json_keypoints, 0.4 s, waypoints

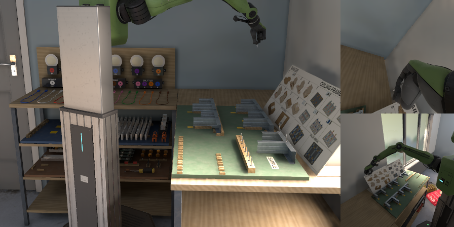R 633 -562 371, 11 -9 -99, 98 -14 13, 0, tips 17 38 106, 19 52 108, 7 44 67, -10 41 60. Base. Camera -1391 -1173 579, 83 48 -28, 50 -87 0
{"arm": {"points": [619.8, -551.5, 490.0, 623.6, -560.9, 370.0, 643.3, -563.8, 372.6], "thumb": [16.9, 37.9, 106.0], "index": [19.2, 51.5, 107.6], "middle": [6.7, 43.6, 67.1], "ring": [-9.9, 41.1, 60.1]}, "base": [0.0, 0.0, 0.000]}

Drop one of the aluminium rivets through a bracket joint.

{"arm": {"points": [620.2, -552.2, 392.1, 624.0, -561.5, 272.1, 643.6, -564.4, 274.7], "thumb": [17.0, 40.1, 105.0], "index": [19.7, 48.7, 105.9], "middle": [6.7, 43.7, 67.3], "ring": [-9.9, 41.1, 60.2]}, "base": [-0.3, 0.0, -0.001]}
